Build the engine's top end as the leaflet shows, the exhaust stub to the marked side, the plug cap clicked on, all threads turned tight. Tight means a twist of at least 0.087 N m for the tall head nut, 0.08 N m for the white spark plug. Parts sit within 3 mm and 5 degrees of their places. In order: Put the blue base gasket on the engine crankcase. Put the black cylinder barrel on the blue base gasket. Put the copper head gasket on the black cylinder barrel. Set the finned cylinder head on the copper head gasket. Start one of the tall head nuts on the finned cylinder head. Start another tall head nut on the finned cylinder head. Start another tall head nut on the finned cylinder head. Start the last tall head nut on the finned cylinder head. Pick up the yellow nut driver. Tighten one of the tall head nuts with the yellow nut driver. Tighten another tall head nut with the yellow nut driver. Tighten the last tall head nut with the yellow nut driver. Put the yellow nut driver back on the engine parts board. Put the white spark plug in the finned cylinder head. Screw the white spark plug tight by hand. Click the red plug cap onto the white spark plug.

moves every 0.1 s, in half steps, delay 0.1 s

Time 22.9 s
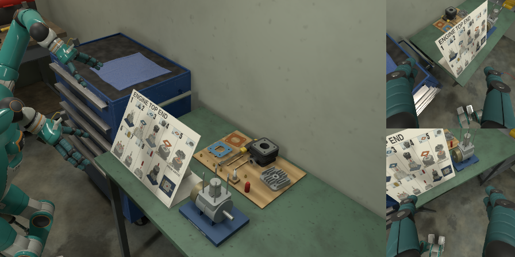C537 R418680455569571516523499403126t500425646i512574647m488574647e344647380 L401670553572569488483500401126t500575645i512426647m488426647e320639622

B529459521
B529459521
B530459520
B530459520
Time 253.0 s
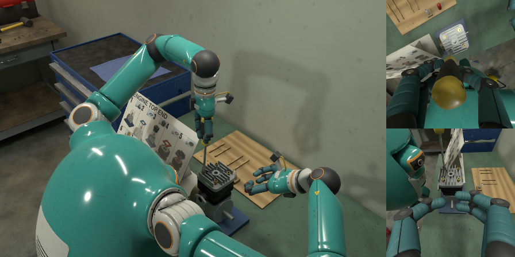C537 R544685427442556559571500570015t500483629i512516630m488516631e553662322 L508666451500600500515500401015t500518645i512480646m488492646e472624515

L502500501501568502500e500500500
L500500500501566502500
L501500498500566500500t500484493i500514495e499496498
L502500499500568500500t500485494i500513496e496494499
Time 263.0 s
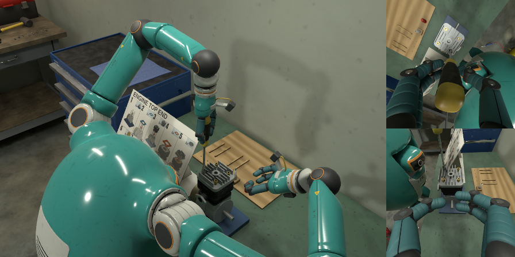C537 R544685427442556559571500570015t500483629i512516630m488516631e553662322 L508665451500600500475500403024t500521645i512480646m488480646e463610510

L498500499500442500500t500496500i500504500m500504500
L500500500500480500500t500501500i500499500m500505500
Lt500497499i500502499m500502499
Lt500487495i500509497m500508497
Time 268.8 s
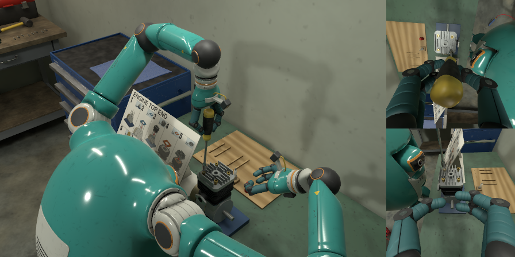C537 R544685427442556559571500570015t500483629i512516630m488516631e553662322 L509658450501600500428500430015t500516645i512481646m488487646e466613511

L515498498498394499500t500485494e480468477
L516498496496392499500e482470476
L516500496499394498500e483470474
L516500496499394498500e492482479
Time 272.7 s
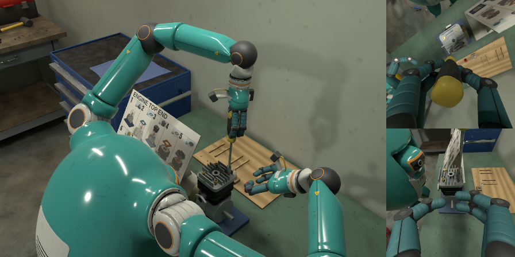C537 R544685427442556559571500570015t500483629i512516630m488516631e553662322 L530661450495600495490505599015t500516645i512481646m488487646e470607495

Lm500506498
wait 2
L499500502
hold
L500502500
L500504500
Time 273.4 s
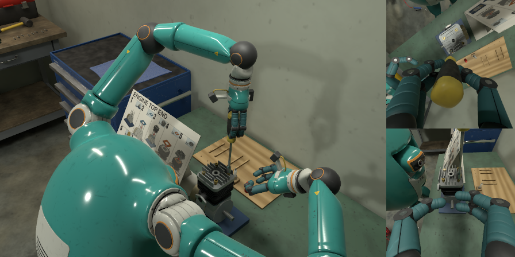C537 R544685427442556559571500570015t500483629i512516630m488516631e553662322 L530662451496600495490505599015t500516645i512481646m488487646e470607495

hold
hold
hold
L500502500500504500500
L501502498500512500500
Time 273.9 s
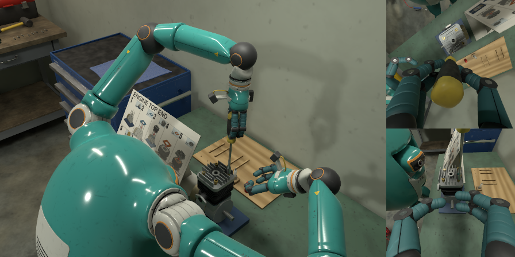C537 R544685427442556559571500570015t500483629i512516630m488516631e553662322 L530662451496600495490505599015t500516645i512481646m488487646e470607495

L501504498500516500500
L501504498500518500500
L501504498501520502500
L501504498501520502500
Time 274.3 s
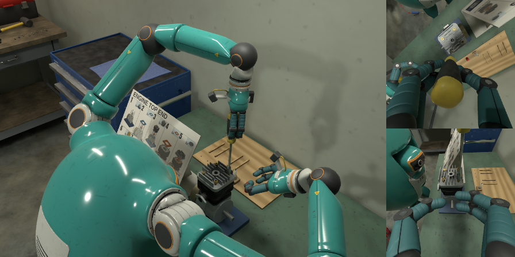C537 R544685427442556559571500570015t500483629i512516630m488516631e553662322 L530662450495600495502505600015t500516645i512481646m488487646e470608496

L502504499500518500500
L502504499500518500500
L501502498500520500500
L501502498500520500500
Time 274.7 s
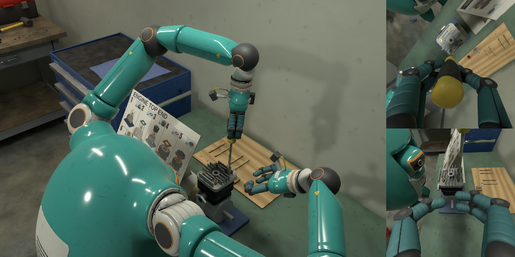C537 R544686427442556559571500570015t500483629i512516630m488516631e553662322 L530662450494600496516504599015t500516645i512481646m488487646e472609495

L501504498500518500500
L501504498500518500500
L501504498500516500500
hold
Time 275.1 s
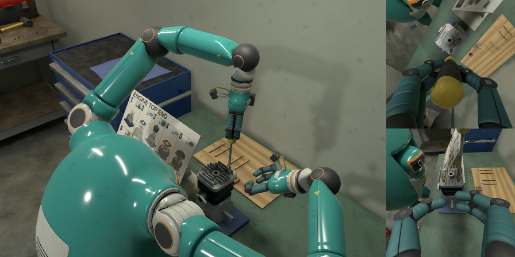C537 R544685427442556559571500570015t500483629i512516630m488516631e553662322 L530662450494600497529505596015t500516645i512481646m488487646e473610496

hold
hold
L500504500502508501500
L501502498502516501500
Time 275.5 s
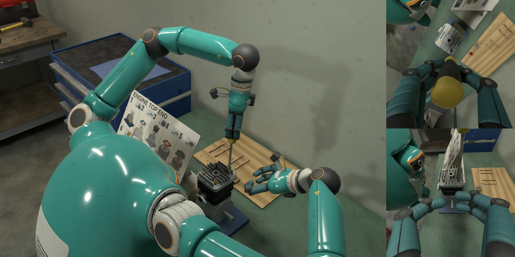C537 R544685427442556559571500570015t500483629i512516630m488516631e553662322 L530662450494600497532505595015t500516645i512481646m488487646e473611496

L501504498500518500500
L502504499500518500500
L501504498500518500500
L501504498499520502500
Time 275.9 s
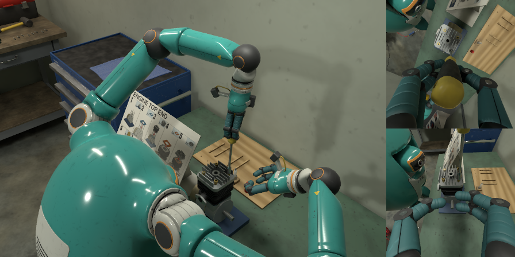C537 R544685427442556559571500570015t500483629i512516630m488516631e553662322 L530662449494600498544504590015t500516645i512482646m488487646e474611495

L501502498499520502500
L501504498500518500500
L501504498500518500500
L501502498500520500500
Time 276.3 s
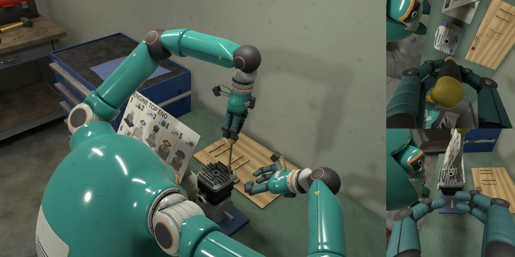C537 R544685427442556559571500570015t500483629i512516630m488516631e553662322 L530662449493600499556505583015t500516645i512481646m488487646e475612495

L501502498500520500500
L501504498502518501500
hold
L500504500500504500500
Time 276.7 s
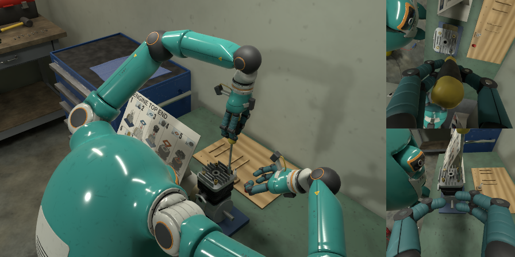C537 R544685427442556559571500570015t500483629i512516630m488516631e553662322 L530662449493600500567504574015t500516645i512481646m488487646e476613495

hold
hold
L500504500500504500500
L501502498500510500500
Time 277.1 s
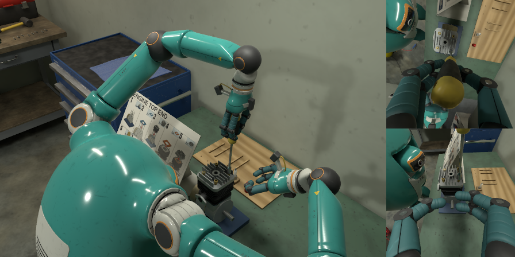C537 R544685427442556559571500570015t500483629i512516630m488516631e553662322 L530662449493600500568504574015t500516645i512481646m488488646e476613495

L501504498500516500500
L501504498500518500500
L501504498500520500500
L501504498500520500500
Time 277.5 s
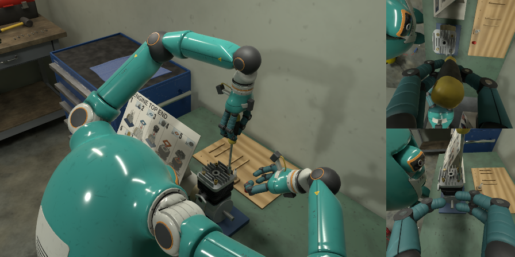C537 R544685427442556559571500570015t500483629i512516630m488516631e553662322 L530662449494600501576504565015t500516645i512481646m488488646e476614495

L501504498501518502500
L501502498501518502500
L501504498500518500500
L499504498500520500500
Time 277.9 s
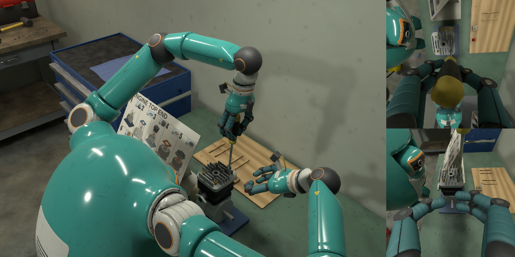C537 R544686427442556559571500570015t500483629i512516630m488516631e553662322 L530662448493600502584505554015t500516645i512481646m488488646e477615495

L498502499500520500500
L501502498500518500500
L501504498500514500500
hold
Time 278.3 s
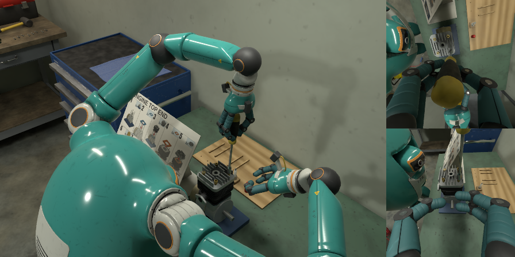C537 R544685427442556559571500570015t500483629i512516630m488516631e553662322 L530662448494600503591505542015t500516645i512481646m488488646e478616495

hold
hold
L500504500500504500500
L500504500500512500500
L500502500500518500500
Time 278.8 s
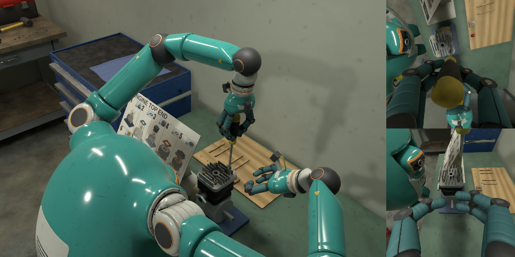C537 R544685427442556559571500570015t500483629i512516630m488516631e553662322 L530662448494600503592504539015t500516645i512481646m488488646e478616495

L500504500500518500500
L499504498500518500500
L499504498500518500500
L499504498502520501500
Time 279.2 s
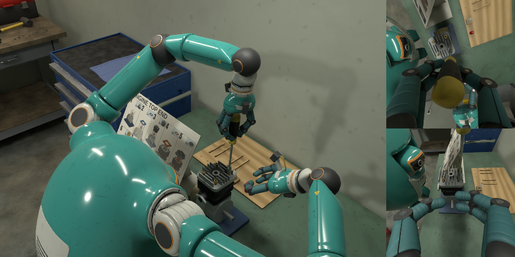C537 R544685427442556559571500570015t500483629i512516630m488516631e553662322 L530662448495600504596504527015t500516645i512482646m488488646e478616496

L500502500502520501500
L501502498499520502500
L499504498499518502500
L499504498500518500500
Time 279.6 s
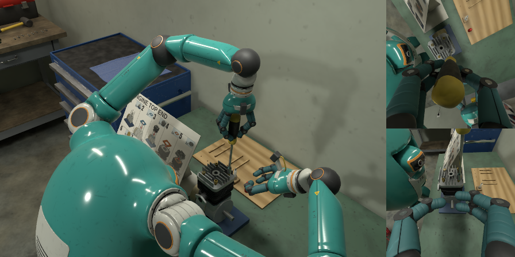C537 R544685427442556559571500570015t500483629i512516630m488516631e553662322 L530662447495600505599505513015t500516645i512481646m488488646e479617495

L498504499500520500500
L500504500500516500500
hold
hold
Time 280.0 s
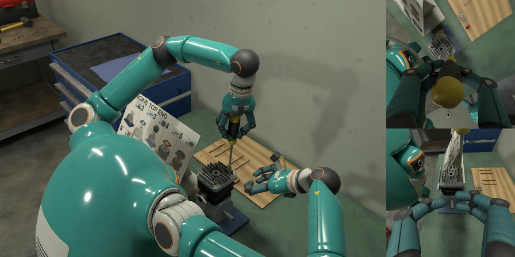C537 R544685427442556559571500570015t500483629i512516630m488516631e553662322 L530662447496600505600504500015t500516645i512481646m488488646e480618496

L500500500
hold
L498500501
L497500503498500499500
L498500506496500499500
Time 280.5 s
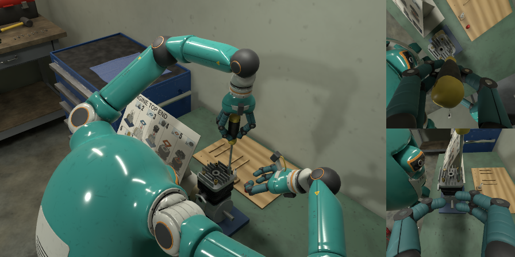C537 R544685427442556559571500570015t500483629i512516630m488516631e553662322 L530662447495600505600505500015t500516645i512481646m488488646e479618496

L500500508494500500500
L498500506
hold
L500500500
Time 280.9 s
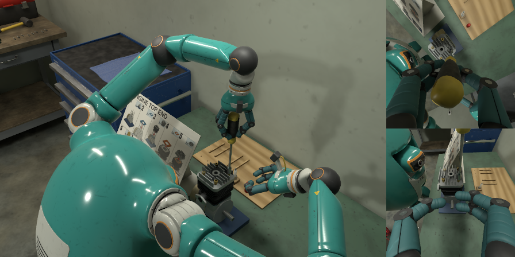C537 R544685427442556559571500570015t500483629i512516630m488516631e553662322 L529662448496600502600504499015t500516645i512481646m488488646e479618498

hold
hold
L500498500500494500500
L500496500500486500500
L502496501500478500500
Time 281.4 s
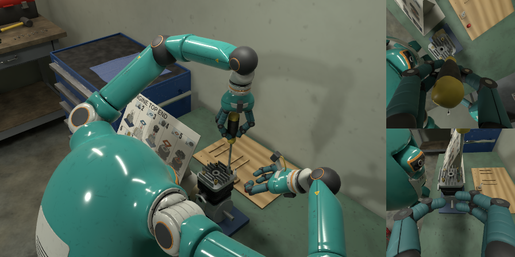C537 R544685427442556559571500570015t500483629i512516630m488516631e553662322 L529662448496600502600504502015t500516645i512481646m488487646e479618498

L501498502500474500500
L499500502500482500500
L500500500m500505498
L500500500500498500500
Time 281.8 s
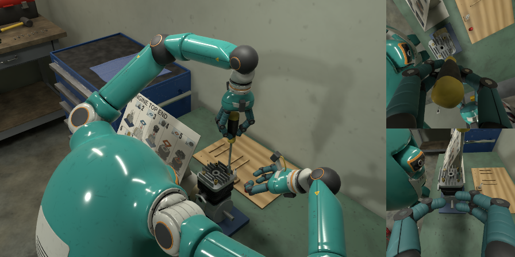C537 R544685427442556559571500570015t500483629i512516630m488516631e553662322 L529662449495600501599504517015t500516645i512481646m488487646e478617498

hold
hold
L501500498
hold
hold
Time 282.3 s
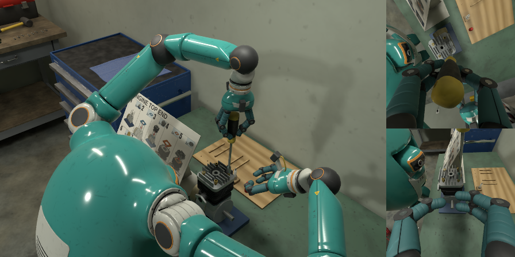C537 R544685427442556559571500570015t500483629i512516630m488516631e553662322 L529662449495600501598504517015t500516645i512481646m488487646e478617498

L500502500
L500504500
L500504500
hold
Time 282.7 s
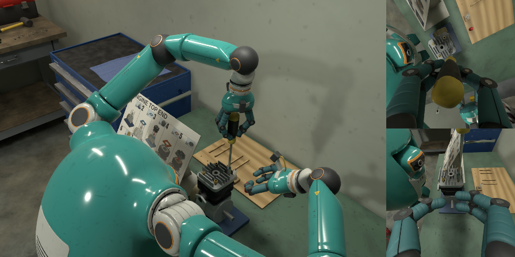C537 R544685427442556559571500570015t500483629i512516630m488516631e553662322 L529662448495600501598504517015t500516645i512481646m488487646e478618498

hold
L500498500
L500494500500498500500
L500494500500484500500
L501496502500470500500
L501500502498474499500
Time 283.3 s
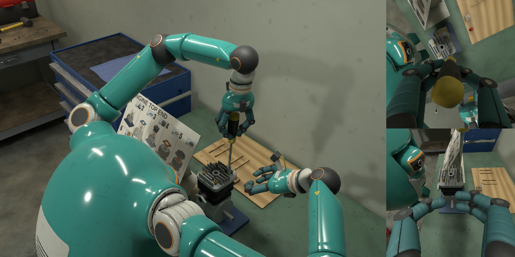C537 R544686427442556559571500570015t500483629i512516630m488516631e553662322 L529662448495600501598504519015t500516645i512481646m488487646e478617498

L500502500498486499500
L500504500500496500500
L500506500
hold
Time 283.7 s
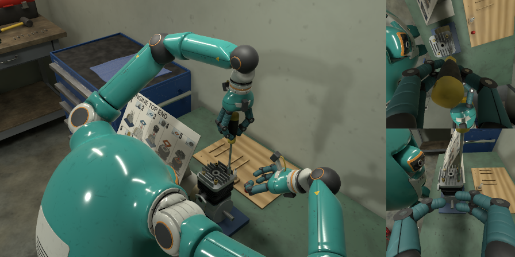C537 R544685427442556559571500570015t500483629i512516630m488516631e553662322 L530662449495600500594505534015t500516645i512481646m488487646e477617498

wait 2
L500498500
L500496500500498500500
L500494500500484500500
L501496502500470500500
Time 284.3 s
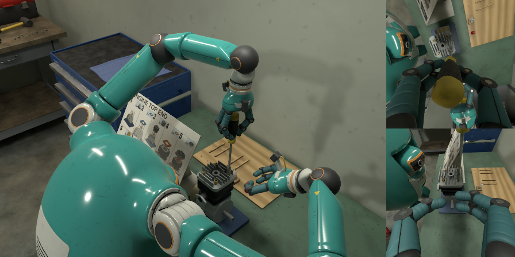C537 R544686427442556559571500570015t500483629i512516630m488516631e553662322 L530662449495600500594505534015t500516645i512481646m488487646e477617498

L501498502500474500500
L500502500501486498500
L500504500
L499506502
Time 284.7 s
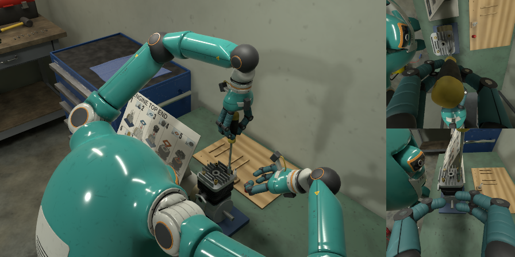C537 R544685427442556559571500570015t500483629i512516630m488516631e553662322 L530662449495600500587504549015t500516645i512481646m488487646e477616498

hold
L500502500
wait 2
L500498500
L500496500500498500500
